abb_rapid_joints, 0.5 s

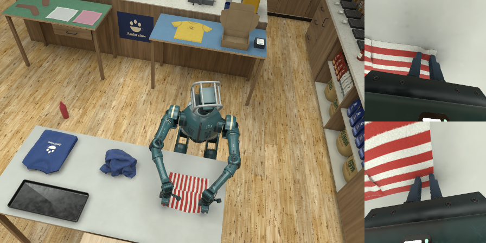R joints 95 11 -110 44 -72 80 -59, 625 -133 814, 1 0 -100, 100 0 1, 18. L joints 93 11 -103 43 101 -83 -57, 622 124 814, 0 -1 -100, 100 1 0, 19. Torso joints 267. Base. Camera 1462 -1 2618, -66 -7 -75, -18 98 7
T_ROB_R: MoveAbsJ [95.4,10.6,-110.4,43.5,-72.4,80.2,-59.1], vmax, fine, tool0;
T_ROB_R: g_MoveTo 18.4;
T_ROB_L: MoveAbsJ [92.6,10.6,-102.6,43.4,100.8,-83.3,-57.4], vmax, fine, tool0;
T_ROB_L: g_MoveTo 18.5;
Set_torso [266.6];
Set_base [0.0,0.0,0.0];

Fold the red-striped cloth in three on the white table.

T_ROB_R: MoveAbsJ [95.6,11.4,-110.5,45.4,-72.5,80.0,-58.2], vmax, fine, tool0;
T_ROB_R: g_MoveTo 8.3;
T_ROB_L: MoveAbsJ [92.6,12.0,-102.6,46.4,100.5,-82.7,-55.8], vmax, fine, tool0;
T_ROB_L: g_MoveTo 8.7;
Set_base [-0.1,0.0,0.0];
